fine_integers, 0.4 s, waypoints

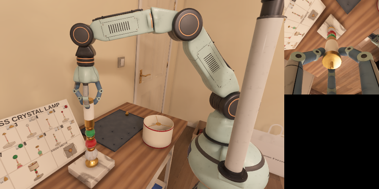R 471 346 350, 0 0 -100, -98 -22 0, 34, tips 0 -25 147, 22 12 146, -22 13 146. Base. Camera 13 726 612, 46 -81 -35, -86 -51 7
47091,34592,34970,24506,-19630,10,3415,0,-2460,14672,2210,1240,14617,-2191,1260,14607,0,0,0

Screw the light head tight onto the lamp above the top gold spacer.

47049,34529,34979,14269,-27982,6,2029,0,-1014,14128,599,312,13890,-616,320,13883,5,-44,-5
